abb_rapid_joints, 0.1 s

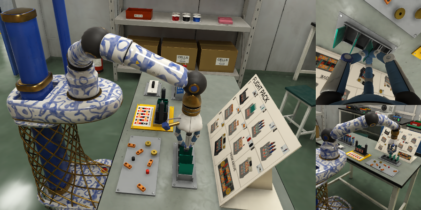R joints -117 -58 -126 75 -48 70 -95, 528 -317 79, 0 0 -100, 3 100 0, 0, tips 0 -8 147, 6 5 146, -5 5 146. Torso joints 527. Base. Camera 440 -977 658, -3 85 -53, 100 6 4
MoveAbsJ [-116.6,-58.5,-125.6,75.1,-47.9,69.7,-94.7], vmax, fine, tool0;
g_MoveTo 0.0;
Set_thumb [0.0,-8.0,146.7];
Set_index [5.9,4.8,145.9];
Set_middle [-5.3,4.9,146.0];
Set_torso [527.1];
Set_base [0.0,0.0,0.0];

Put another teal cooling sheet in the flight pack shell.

MoveAbsJ [-116.3,-57.3,-124.6,74.7,-47.2,71.3,-95.1], vmax, fine, tool0;
g_MoveTo 9.4;
Set_thumb [0.0,9.9,136.2];
Set_index [-11.9,-7.8,132.5];
Set_middle [11.6,-8.0,133.2];
Set_base [0.1,0.1,0.0];
